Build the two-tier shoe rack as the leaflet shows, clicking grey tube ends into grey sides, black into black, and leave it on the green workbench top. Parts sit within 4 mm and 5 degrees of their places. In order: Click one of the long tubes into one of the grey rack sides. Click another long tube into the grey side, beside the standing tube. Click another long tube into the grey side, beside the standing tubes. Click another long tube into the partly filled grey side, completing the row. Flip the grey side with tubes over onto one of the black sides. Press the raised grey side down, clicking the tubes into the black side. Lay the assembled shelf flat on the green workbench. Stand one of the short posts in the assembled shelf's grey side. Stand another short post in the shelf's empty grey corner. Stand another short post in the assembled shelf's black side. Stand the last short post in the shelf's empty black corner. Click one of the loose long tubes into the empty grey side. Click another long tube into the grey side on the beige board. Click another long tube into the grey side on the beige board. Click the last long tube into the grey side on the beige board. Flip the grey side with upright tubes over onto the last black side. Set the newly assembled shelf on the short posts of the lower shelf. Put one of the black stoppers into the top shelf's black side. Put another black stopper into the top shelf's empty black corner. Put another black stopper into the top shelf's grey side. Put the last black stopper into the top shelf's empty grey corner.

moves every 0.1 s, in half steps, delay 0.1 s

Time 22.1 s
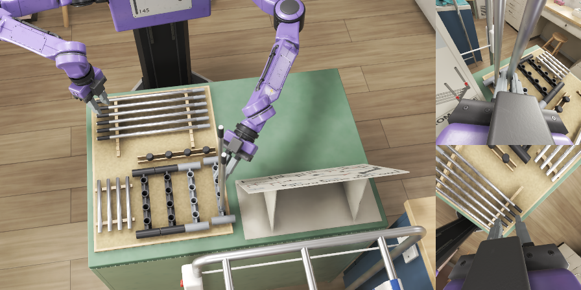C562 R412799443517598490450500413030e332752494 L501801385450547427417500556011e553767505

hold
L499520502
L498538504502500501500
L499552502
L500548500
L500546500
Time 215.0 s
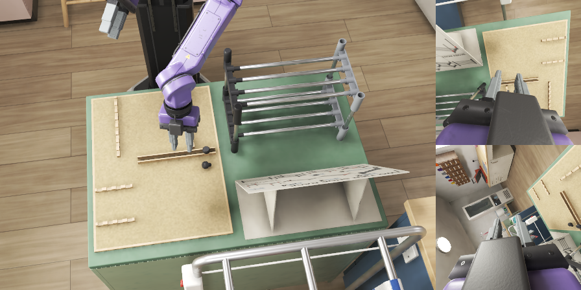C562 R427738460468542415529590533032e372674517 L476776398502596472402508520038e514702485

L506514534518556482500
L515554534527564477500
L525590532532568475500
L531608528535568475500e498572468
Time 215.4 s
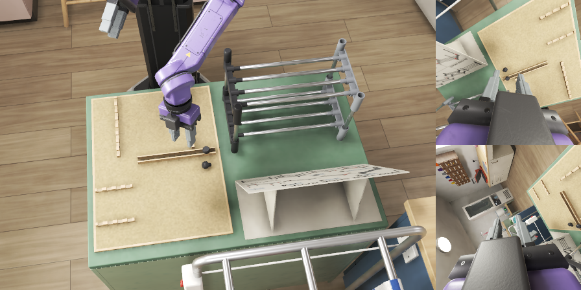C562 R427738461468542415529590533032e372674517 L478782404506598484417514554038e516706483

L535620528535568475500
L538626527536568475500
L538628527535566475500
L535628524534562476500
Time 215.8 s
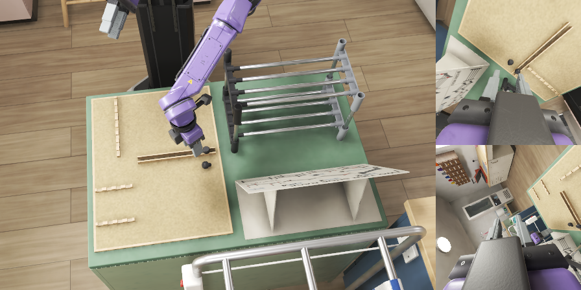C562 R427738461468542415529590533032e372674517 L484803409518598501448509585038e513720477

L529622518527550482500
L523610513520536487500
L512586508510520494500
L505558504e492544498
